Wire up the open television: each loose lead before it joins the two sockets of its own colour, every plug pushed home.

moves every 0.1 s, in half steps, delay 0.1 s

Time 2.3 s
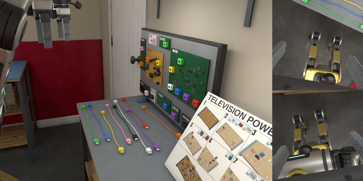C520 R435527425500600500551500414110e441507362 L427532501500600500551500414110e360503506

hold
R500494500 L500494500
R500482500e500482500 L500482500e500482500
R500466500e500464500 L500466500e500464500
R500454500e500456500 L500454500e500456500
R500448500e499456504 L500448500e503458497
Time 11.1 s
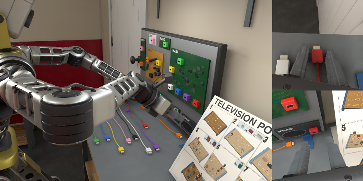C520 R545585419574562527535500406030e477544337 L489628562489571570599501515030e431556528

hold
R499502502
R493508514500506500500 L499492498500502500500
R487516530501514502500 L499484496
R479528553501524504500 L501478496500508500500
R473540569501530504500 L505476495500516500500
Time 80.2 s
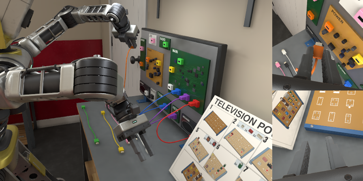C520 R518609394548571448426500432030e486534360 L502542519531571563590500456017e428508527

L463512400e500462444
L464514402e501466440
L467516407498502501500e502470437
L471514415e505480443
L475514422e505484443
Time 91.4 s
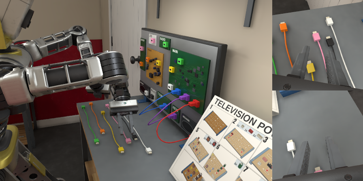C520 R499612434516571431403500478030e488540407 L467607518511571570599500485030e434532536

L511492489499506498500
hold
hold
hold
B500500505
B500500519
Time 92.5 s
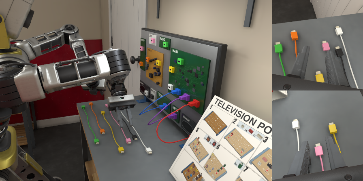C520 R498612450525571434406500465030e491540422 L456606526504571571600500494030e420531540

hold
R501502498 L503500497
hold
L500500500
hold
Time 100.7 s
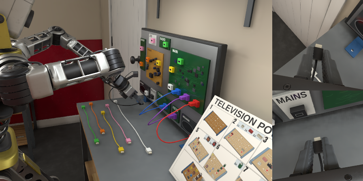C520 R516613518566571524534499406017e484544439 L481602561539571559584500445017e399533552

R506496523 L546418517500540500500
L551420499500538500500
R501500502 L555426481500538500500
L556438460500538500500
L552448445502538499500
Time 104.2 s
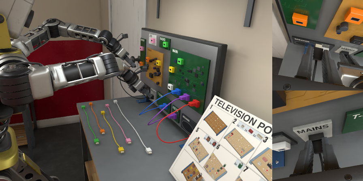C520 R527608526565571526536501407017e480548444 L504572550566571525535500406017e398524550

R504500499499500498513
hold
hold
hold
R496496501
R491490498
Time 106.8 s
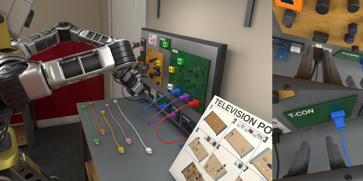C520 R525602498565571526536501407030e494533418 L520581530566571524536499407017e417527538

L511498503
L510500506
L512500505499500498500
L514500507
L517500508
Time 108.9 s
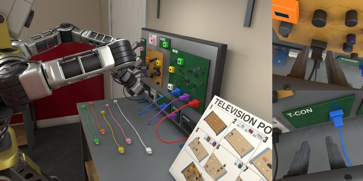C520 R524602496566571524534501406030e494533418 L524580531567571524535499407030e419529537

R454482438500526500500 L471472493500496500500
R441488420500534500500 L462470496500490500500e474464505
R435496410500538500500e495478491 L451478501500480500500e474464505
R433506404498540501500 L441496503501472502500e477474506
R434512402498540501500 L432516510501466502500e481480505
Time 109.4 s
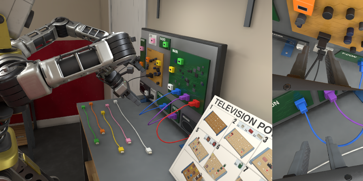C520 R510599477570571506507501400030e494527414 L514574530564570531545498411030e413522538

R436520401498540501500 L431532512500462500500
R440524398500540500500 L431538514500460500500
R447528396498540501500 L431544514501462502500
R456534396498540501500 L434548516501462502500
R476542401498540501500 L436552515500460500500
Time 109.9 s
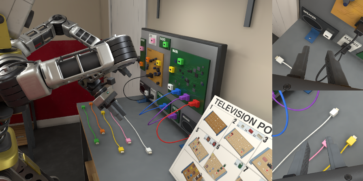C520 R494604450567572481471501404030e495529412 L495583533549570551573499432030e410519540

R503550410498538501500 L438556515500460500500
R533550431498538501500 L442556514501462502500
R563548458500540500500 L444560517499462502500
R583542484500538500500 L449562520498460501500
R592532502498536501500 L456566520501460502500
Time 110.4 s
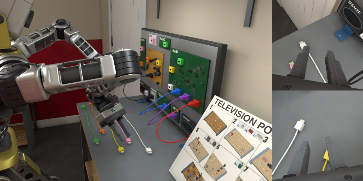C520 R502617432556571457439500421030e499538403 L479598538527571565593499463030e413524540

R582522513500530500500 L469566523501462502500
R560514517500522500500 L482568526500462500500
R537508513500514500500 L497564528500462500500
R517502508 L515558527500464500500
L527544522500470500500
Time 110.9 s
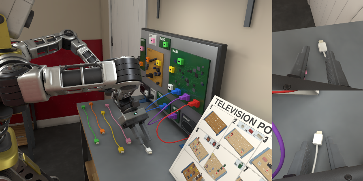C520 R518622435545571445423500436030e500543405 L474616545501571571600500498030e420537538

L527530516500476500500
R500500500 L519516509500486500500
hold
L502500501500500500500
hold
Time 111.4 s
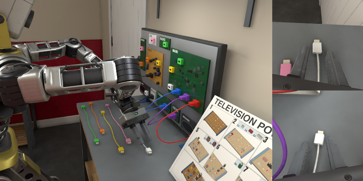C520 R518622435545571446423500436030e500543405 L478622548490571570599500514030e426546532

hold
hold
R507516488 L497516513
R515530477499500498500 L497530526
R516530481 L496530524
R510520489 L498520515
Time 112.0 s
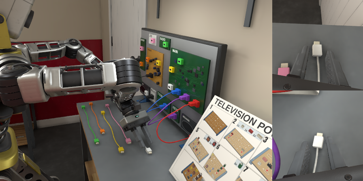C520 R520625433545571446423500436030e500545404 L478625550490571570599500513030e426548533

R505512495e501506498 L500512506e494514508
Re501498502 Le492514508
hold
hold
L500500500
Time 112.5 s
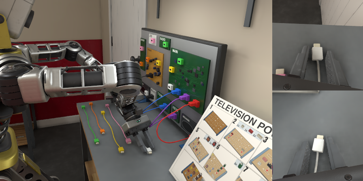C520 R521628431546570446423500436030e500546403 L478628552491571570599500513030e425551534

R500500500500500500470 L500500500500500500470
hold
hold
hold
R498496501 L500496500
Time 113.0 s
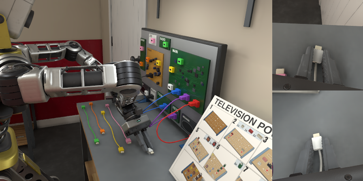C520 R521628431546571446423500436017e500546403 L478628552491571570599500513017e425551534

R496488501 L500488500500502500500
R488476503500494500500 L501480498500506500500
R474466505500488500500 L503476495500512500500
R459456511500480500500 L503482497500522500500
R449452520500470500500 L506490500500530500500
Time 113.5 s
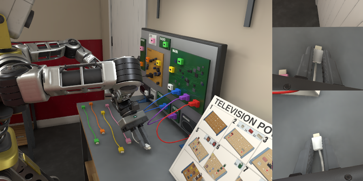C520 R517622432549571449427500431018e500543402 L478624552496571571600500506017e424548535

R449446532500464500500 L506496500500536500500
R456440543498462501500 L503498497500538500500e470492529
R467436554498462501500 L490500492500538500500e458500538
R477436560500462500500 L473500484500538500500e449498543
R490434565500462500500 L451498472500538500500
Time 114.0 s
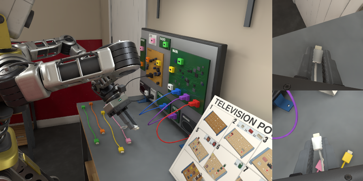C520 R506606443563571468455500411017e498532404 L478623551519571568596500473017e416544543

R503436567500462500500 L427496459500538500500
R517442570500462500500 L424492448498538501500
R529446569500462500500 L438486438498538501500
R543452567500462500500 L476482440500538500500e467498517
R556460564502462499500 L522478451501538502500e489502505
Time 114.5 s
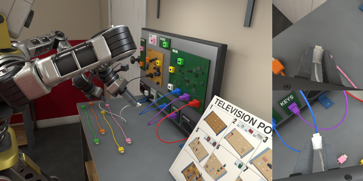C520 R509590462570571492489500401017e495522405 L461620537543571556580499440017e402540552

R564468562502460499500 L565478466501538502500
R571476556500460500500 L597480484500538500500
R573484549500462500500 L612484499499538498500
R569490542502466499500 L615488511499540498500
R554494531502474499500 L614492517500536500500e520512490
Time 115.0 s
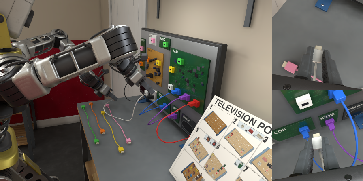C520 R527583477569571517524500403017e495521400 L483615532559571538554500416017e403538551

R534498518500484500500 L612494524500530500500
R517502508500492500500 L600496527500522500500
R507502502 L585496525499512498500
L560498517
L532498510500502500500
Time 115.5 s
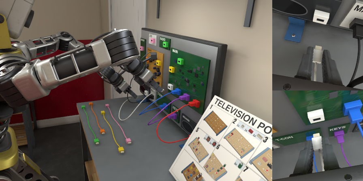C520 R534583480567570525535500406017e496524397 L509614538566571525535500406017e412540546

L512500505
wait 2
L500500500
hold
R506496500501498502500 L505496505498500501500
R516488500501494502500 L513490511497500505500e503502497
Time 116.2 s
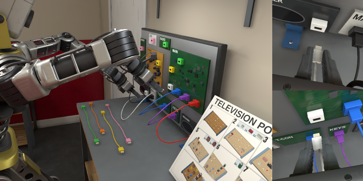C520 R534583480567570525535500406017e496524397 L512614539566571525535500406017e415541544

R522484498501492502500 L517486516498498507500e503506497
R520486499501492502500 L517486516498498507500e509504494
R519490501 L516490512497500505500e510498491
R515496502501498502500 L514494507
R511500503 L512498505
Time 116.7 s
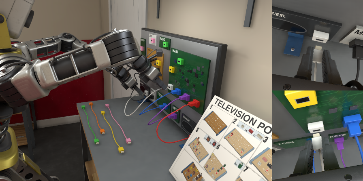C520 R539579480564571529540501408017e496524395 L516611543563574523535499406017e416541542

R511500501 L511500503
R513500503 L512500505
R515500502 L512500505
R519500503 L514498507
R524500504 L516498506
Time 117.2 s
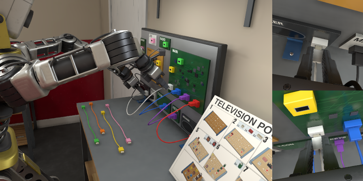C520 R540579481562573529540502409017e497524395 L518611544562575523535499406017e418542540

R526500505 L516498506
R524500506 L516498506
R518500504
R514500505 L509500504
R509500504 L505500503
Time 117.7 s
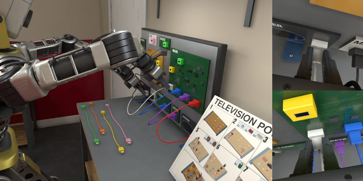C520 R542579481562573529540502408017e497525396 L519611544561576523535500407017e420543540

R507502504 L502500501
R505502503
hold
hold
R503500503 L500500500
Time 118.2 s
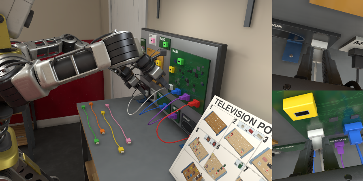C520 R542579481563572529540501408017e497524396 L519611544562575523535500406017e419543540

R501500502
R498500501
R496500501 L498500499
hold
hold
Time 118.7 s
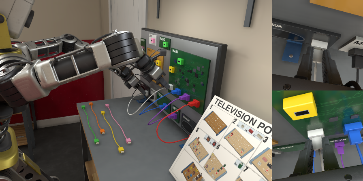C520 R542579481563572529540501408017e497524395 L519611544563574523535499406017e419542540

hold
R498500501 L500500500
hold
R500500500
L500500500500500500510
L500500500500500500507
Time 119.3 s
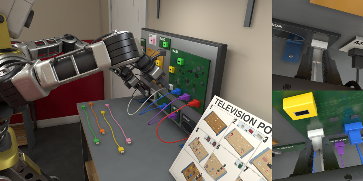C520 R542579481563572529540501408017e497524395 L519611544563574523535499406017e419543540

hold
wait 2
L498500501
L496500499
L496500499
L496500499
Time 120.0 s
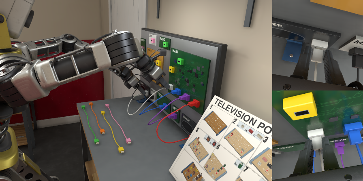C520 R542579481563572529540502408017e497524395 L519611544563574523535499406023e418542541

hold
hold
L500500500
L500500500500500500476
hold
hold
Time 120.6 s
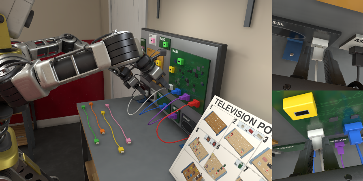C520 R542579481563572529540502408017e497524395 L518611544563574523535499406017e418542541

hold
R502500501
R504500501 L504500501
R509498502e497494505 L509500502
R515498502 L514500505
R519498503 L516500506
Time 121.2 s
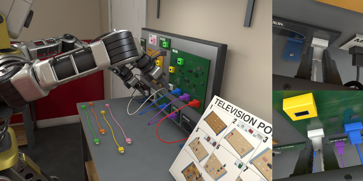C520 R542579481563572529540502408017e496524396 L518611544562575523535500406017e418542541

R524498504 L519500507
hold
L514500505
R518500504 L509500504
R511500503 L507500502
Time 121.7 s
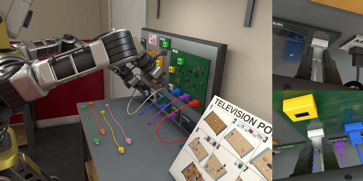C520 R542579481562573528540502408017e496524396 L519611544562575523535500406017e419543540

R509500502 L505500503
R507500502
L507500502
hold
hold
R505500503 L504500501
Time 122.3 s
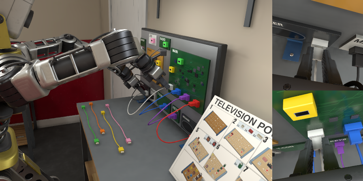C520 R542579481563572529540502408017e496524396 L519611544562575523535500406017e419543541

R501500502 L500500500
R498500501
L498500501
R496498501
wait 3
R498500501 L500500500
hold
R500500500
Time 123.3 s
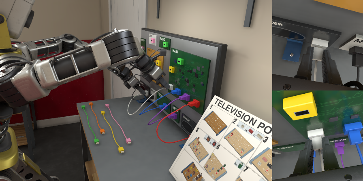C520 R542579481563572529540501408017e496524396 L519611544563574523535499406017e418542541

R500500500500500500510 L500500500500500500510
R500500500500500500507 L500500500500500500507
hold
R500500500
hold
L500500500
hold
L498500499
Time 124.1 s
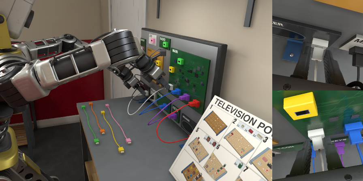C520 R542579481563572529540501408024e496524396 L519611544563574523535499406024e418542541

R498502501
hold
hold
R500500500500500500476 L500500500500500500476
hold
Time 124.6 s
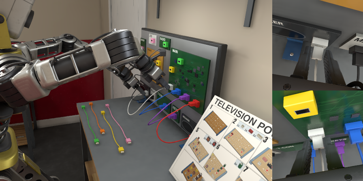C520 R541580481563572529540501408024e496524396 L518611544563574523535499406024e418542541

hold
hold
L501500502
R504500501 L502500501
R508500500 L507500504
R513498501 L512500505
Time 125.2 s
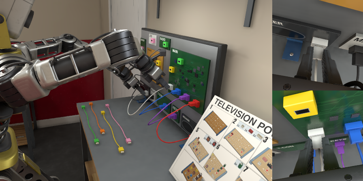C520 R541580481563572529540501408017e496524396 L518611544563574523535499406017e418542541

R517498502 L516498506
R521498503 L517498508
R526498503 L517498508
R524498504 L514500507
R521500503 L512500505
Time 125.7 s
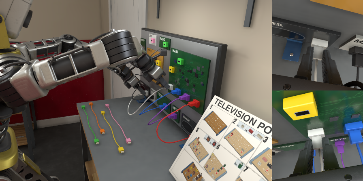C520 R542580481562573529540502408017e496524396 L519611544562575522535499406017e419543540

R515500502 L507500504
R509500504 L505500503
R509500502
L505500503
hold
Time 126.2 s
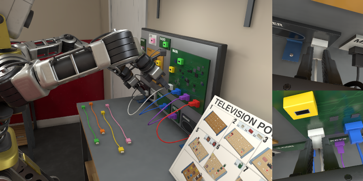C520 R542580481563572528540501408017e496524396 L519611544562575523535499406017e419543541

hold
R502502501500500500500 L502502501500500500500
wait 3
R500500500 L500500500
hold
hold
